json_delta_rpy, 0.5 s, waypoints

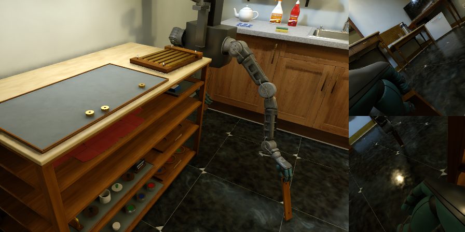R -67 42 415, -74 32 -58, 63 62 -46, 26, tips 15 27 124, 24 67 125, 6 67 125, -10 40 66. L 257 782 248, 18 42 -89, -36 -81 -46, 5, tips 15 -36 124, 24 -56 125, 7 -56 126, -10 -43 56. Base. Camera 1568 891 1295, -70 -51 -50, -61 79 5

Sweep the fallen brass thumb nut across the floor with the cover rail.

{"right": {"position": {"x": 0.2, "y": 0.1, "z": -0.2}, "index": {"index_x": 0.0, "index_y": 0.2, "index_z": 0.0}, "middle": {"middle_x": 0.0, "middle_y": -0.6, "middle_z": 0.5}, "ring": {"ring_x": 0.0, "ring_y": 0.0, "ring_z": -0.6}}, "left": {"position": {"x": -4.2, "y": -6.8, "z": 0.1}, "rotation": {"roll": -0.4, "pitch": 0.1, "yaw": 0.0}, "grip": 0.00, "thumb": {"thumb_x": 6.8, "thumb_y": -43.9, "thumb_z": -27.0}, "index": {"index_x": -4.9, "index_y": 23.1, "index_z": -12.0}, "middle": {"middle_x": -2.7, "middle_y": 23.1, "middle_z": -14.1}, "ring": {"ring_x": 0.0, "ring_y": 0.8, "ring_z": 0.5}}, "base": {"forward": 0.2, "left": 0.0, "turn_left": 0.0}}
